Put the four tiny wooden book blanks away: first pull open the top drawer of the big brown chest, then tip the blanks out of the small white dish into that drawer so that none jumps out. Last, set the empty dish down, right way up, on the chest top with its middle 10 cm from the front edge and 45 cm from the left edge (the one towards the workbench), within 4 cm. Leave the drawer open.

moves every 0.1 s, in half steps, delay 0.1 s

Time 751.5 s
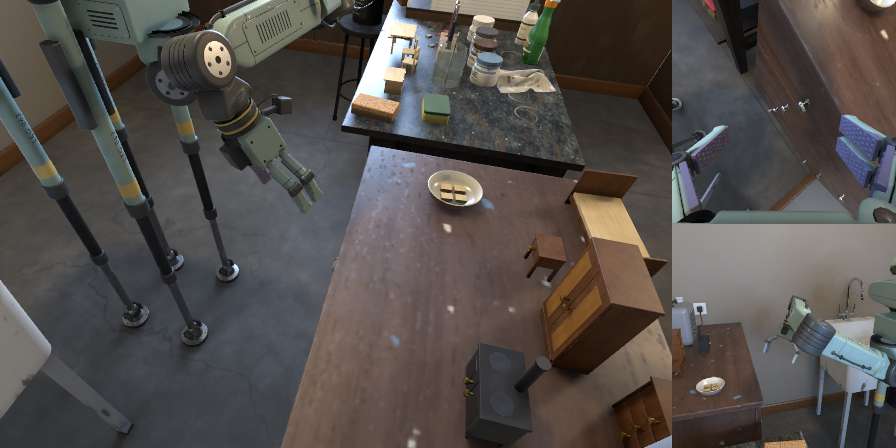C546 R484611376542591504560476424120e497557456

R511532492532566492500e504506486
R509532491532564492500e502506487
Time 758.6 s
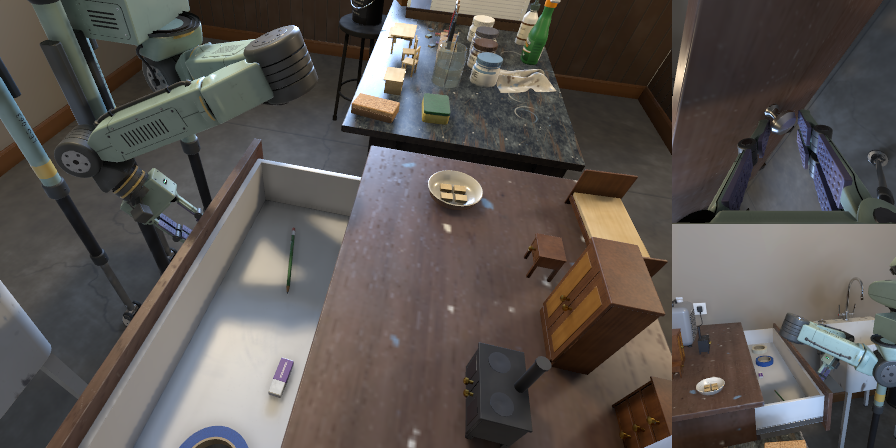C546 R436648386564577497427559466034e481568404

R463504504
R474504503
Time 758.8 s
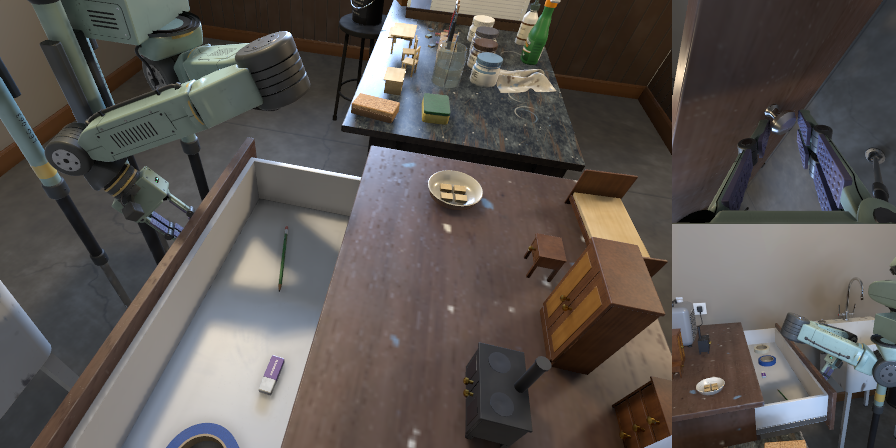C546 R433648387564577497427559466034e478569401

R482504501
hold
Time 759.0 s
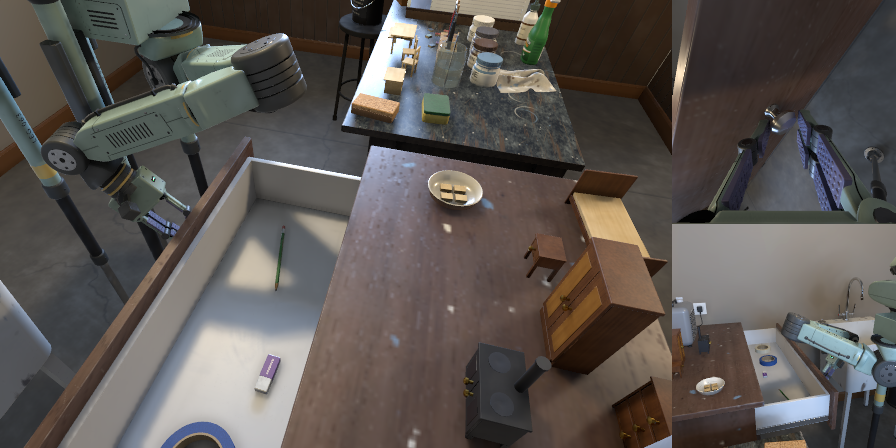C546 R431648387564577497427559466034e477570399

hold
hold
R487504498501502502512
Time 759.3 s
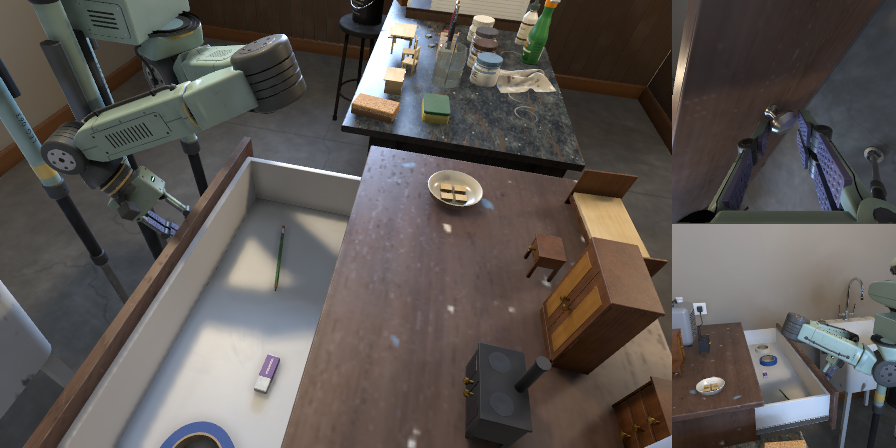C546 R431648387564577496427559466034e476570399

hold
R490502499
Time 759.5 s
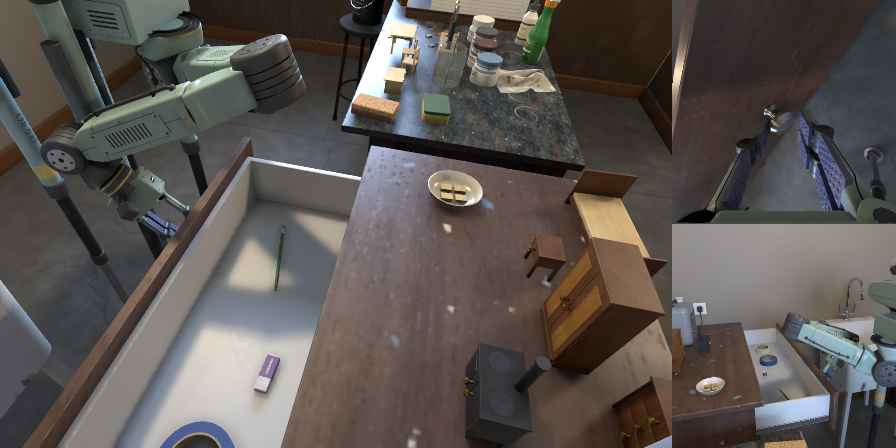C546 R431648387563577496426559467040e476570399

hold
R491486500499498503504
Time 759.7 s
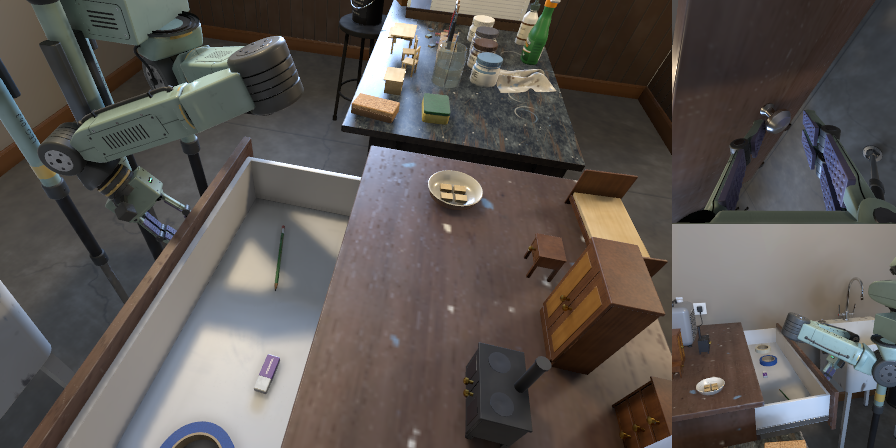C546 R430648387563577496426559467046e476570398

R476464502496496502500
R473446501491490500500
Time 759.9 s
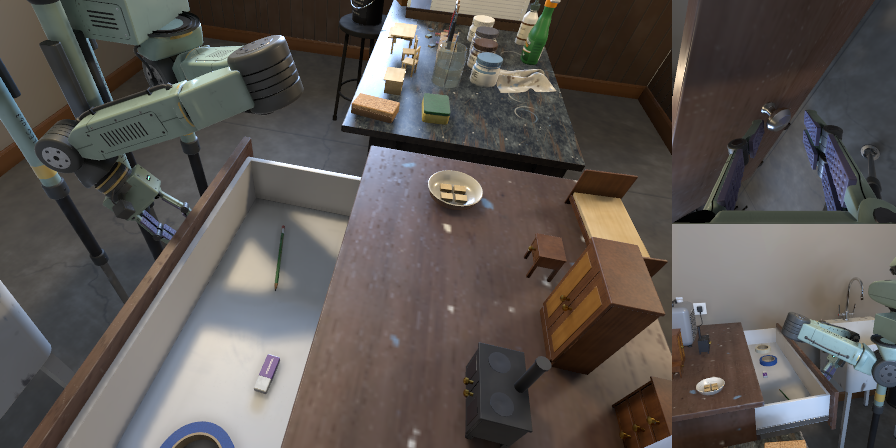C546 R429647387562578497426558466049e475570398

R484440500485480501500e491460512
R496442500480474504500e498458526
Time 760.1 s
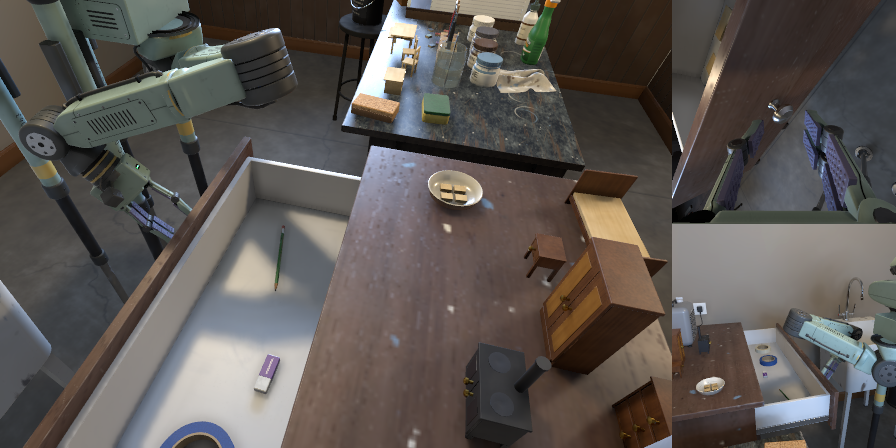C546 R425640387562578496427556460050e473567398

R502446499479472503500e506460531
R506446499478470501500
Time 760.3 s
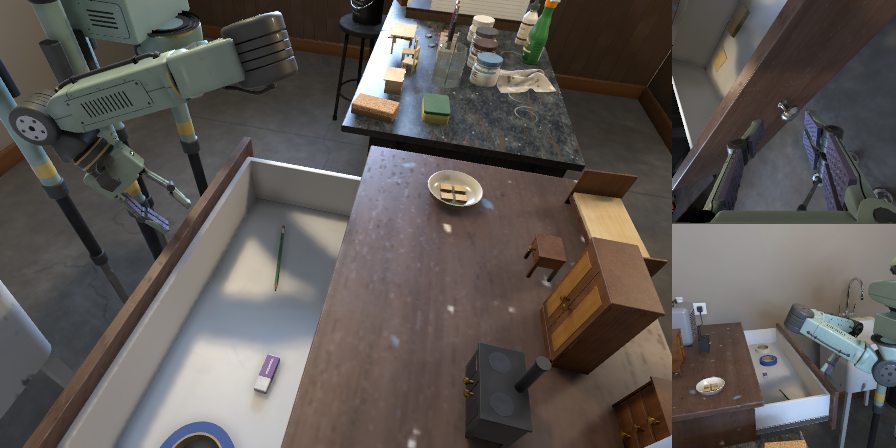C546 R425633387561579496431551448050e474562401

R511446499476470502500
R521450500477470504540
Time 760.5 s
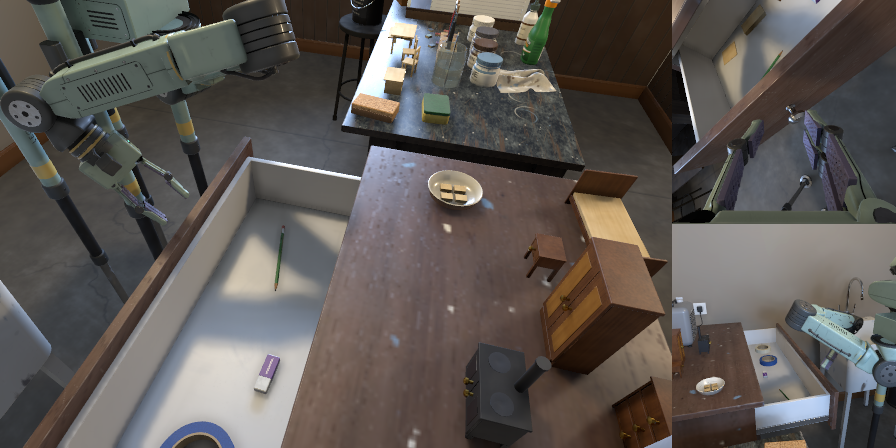C546 R426629387561579496436547439050e474558405

R532450501478470501540
R552454499479472500540
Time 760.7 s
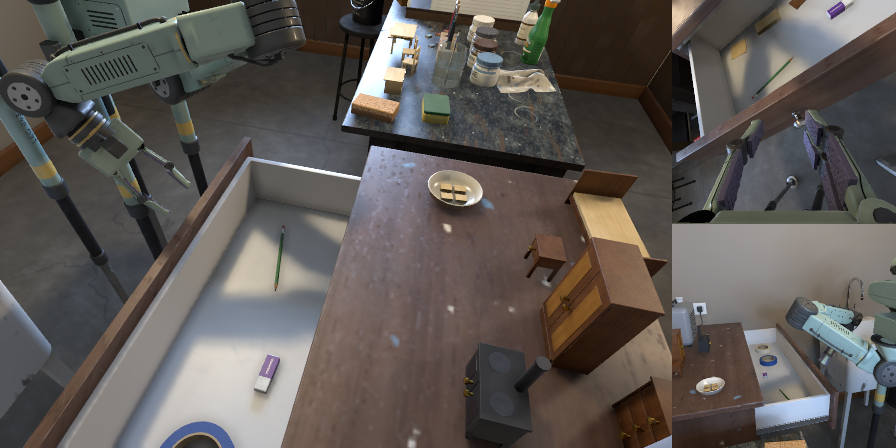C546 R428623387560580496443539428051e477554410

R577460499479476500540e551490586
R597470502482480496540e557502596
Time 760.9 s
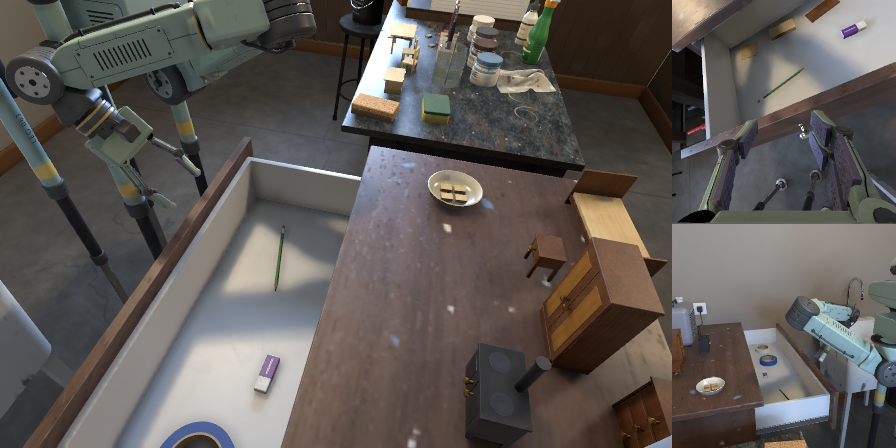C546 R435616387561579496453531417069e480552417

R604480502488486495540e556518595
R606486502490490494538e552526595
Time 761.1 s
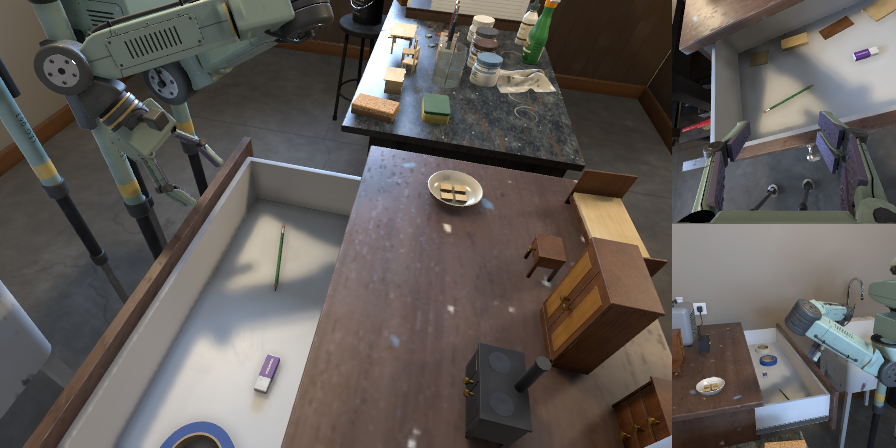C546 R446613387562578495460526412086e487553428

R606488502490492494500e543526595
R608488502490492494500e535528593
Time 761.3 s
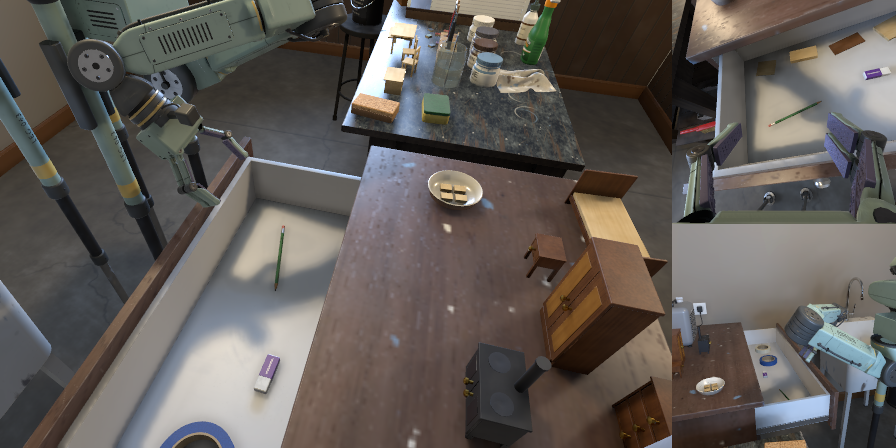C546 R455612387563578494462524411099e493556438

R608488502491490496500e528530589
R607488501491490496500e519526585
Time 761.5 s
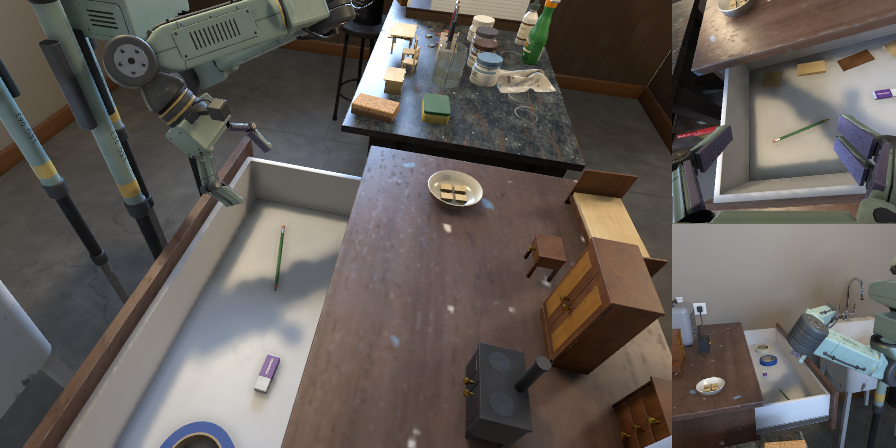C546 R467611387564577494466521408116e497559449

R605488500492492493500e513522577
R606488502492492493500e507520571
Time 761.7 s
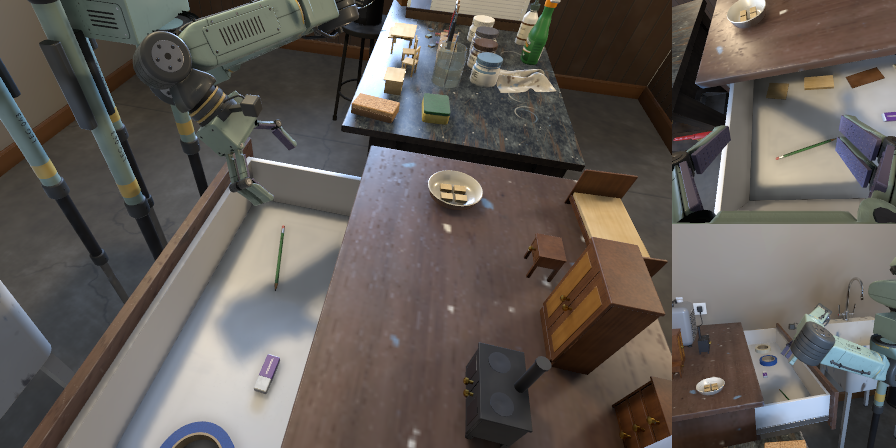C546 R482609388565576494471518406120e499562459

R607490501490492494500
R607490501490492494500
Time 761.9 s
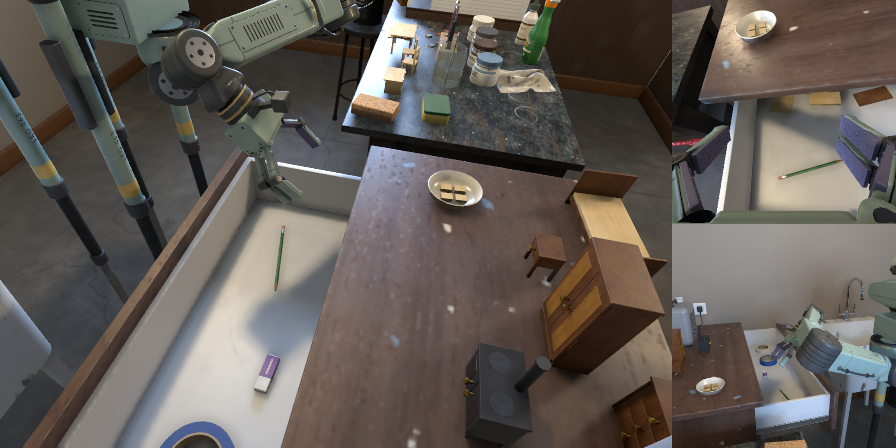C546 R491608388567574494474516405120e500564467

R607488501490492494500
R607488501490492494500
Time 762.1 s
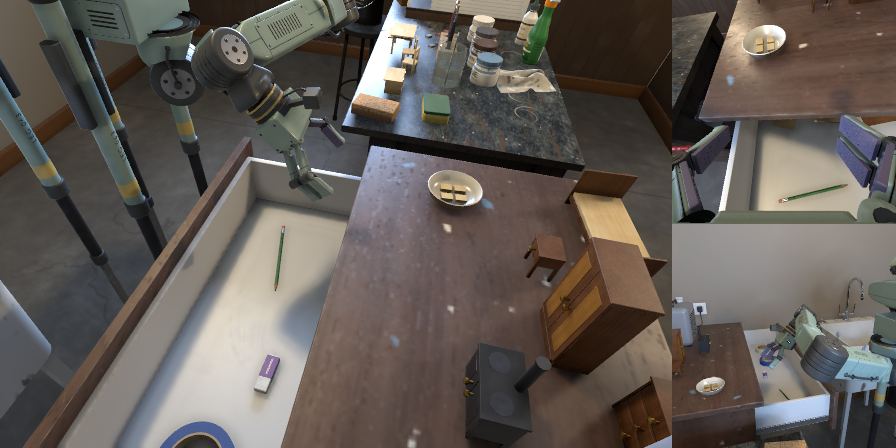C546 R506606388568573494478512403120e501567473

R609488500490492494500e499514535
R606488499491492496500e498512526
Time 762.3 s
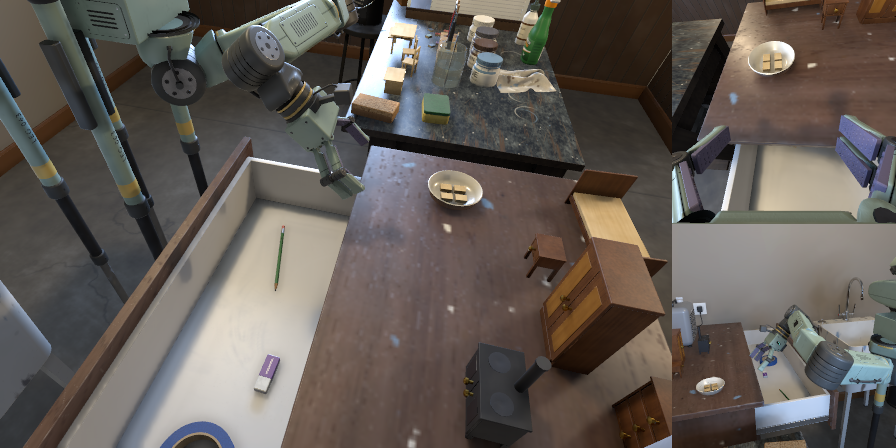C546 R515605388569572493481509402120e501569478

R603490501491492496500e501514518
R597492502491494496500e501514511
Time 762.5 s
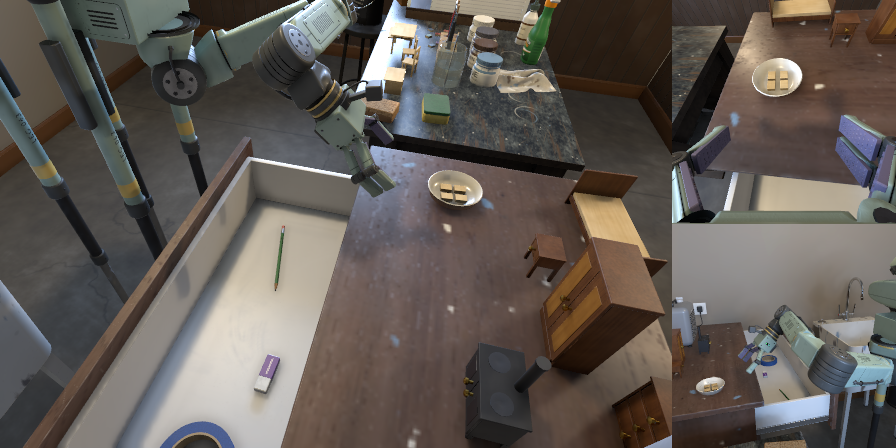C546 R529603389571571494486505401120e500570481

R579492498493496495500
R558494498495496496500
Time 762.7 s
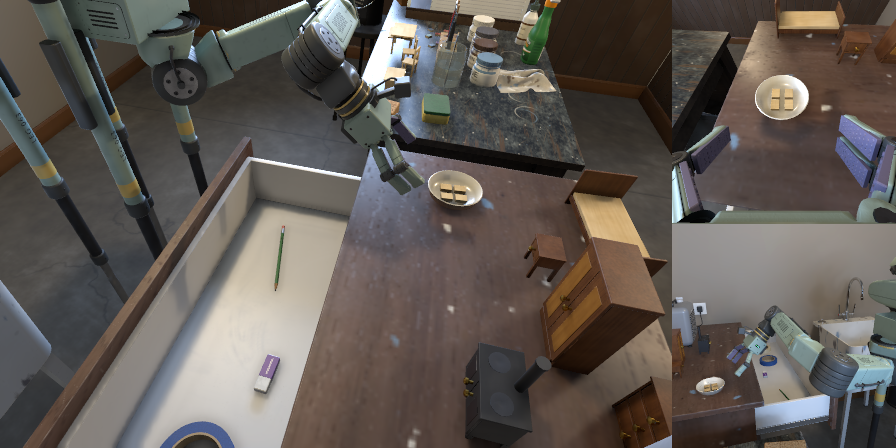C546 R540602389571570493489502401120e501572482

R535498497496498497500
R517500498
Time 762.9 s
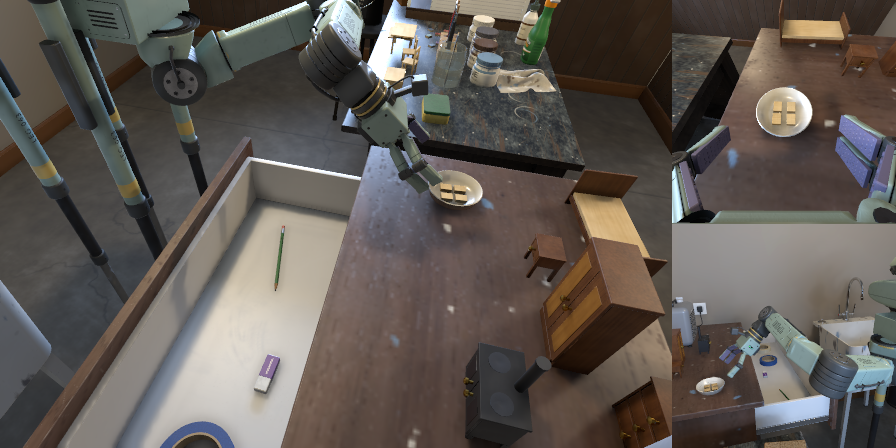C546 R545602389572569494491501400120e501573482

R506500499499500498500
hold
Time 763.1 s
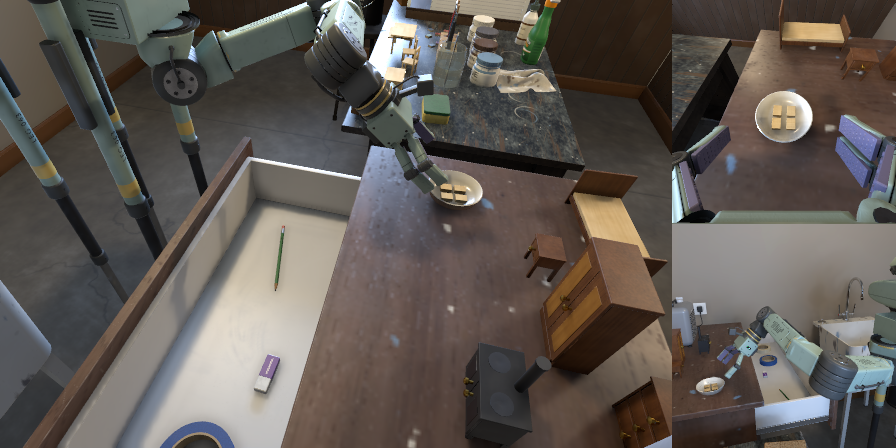C546 R546602389572569493490500400120e501574482

hold
hold
R517516498
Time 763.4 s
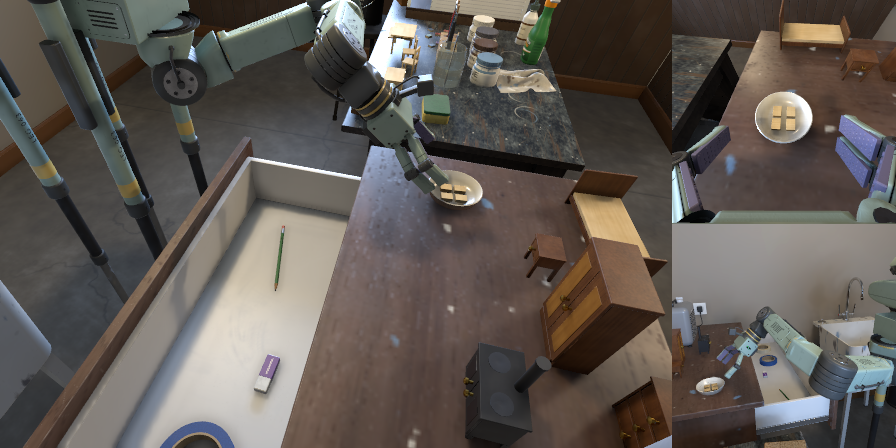C546 R547602389573568493491500400120e501574482

R537534496
R547544495
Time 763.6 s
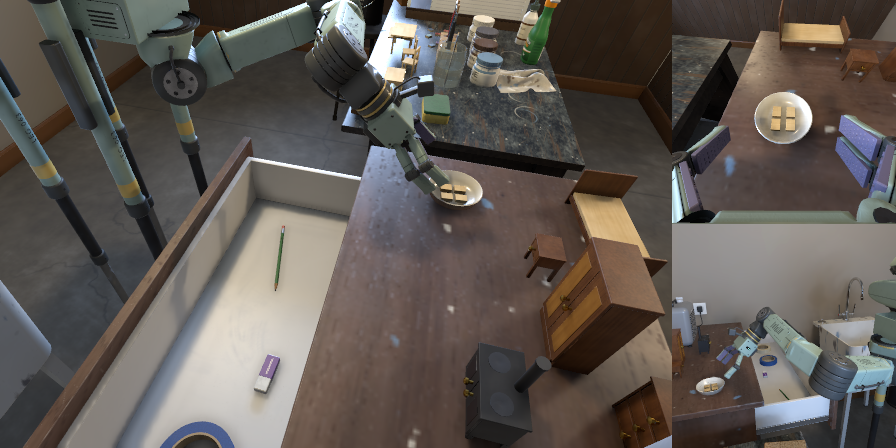C546 R547602389573568493490500400120e501574482

R547542495
R541536496
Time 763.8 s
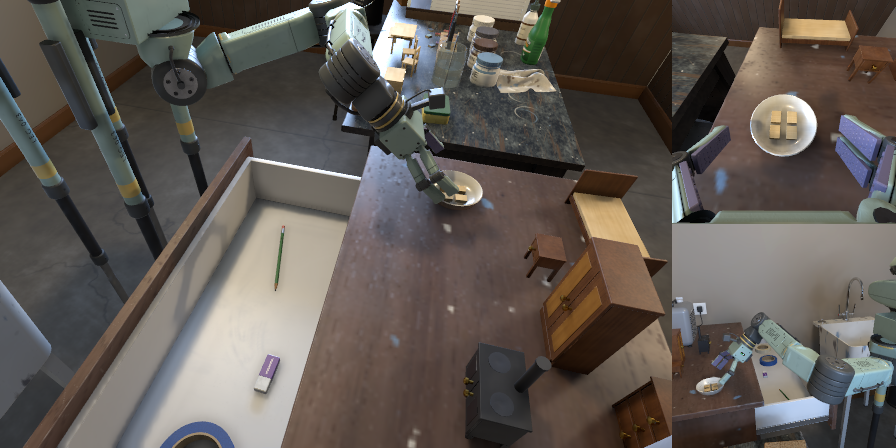C546 R553608388573568493491500400120e502577482

R529526495
R515514499
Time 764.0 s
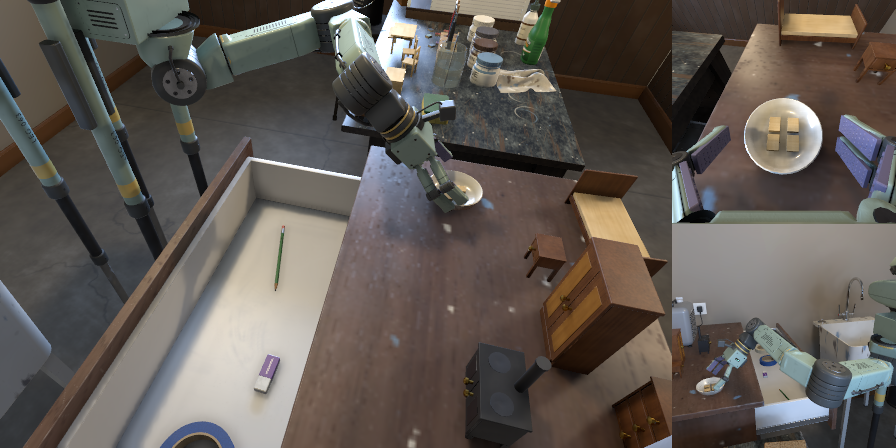C546 R558612388573568493491500400120e503580481

hold
hold
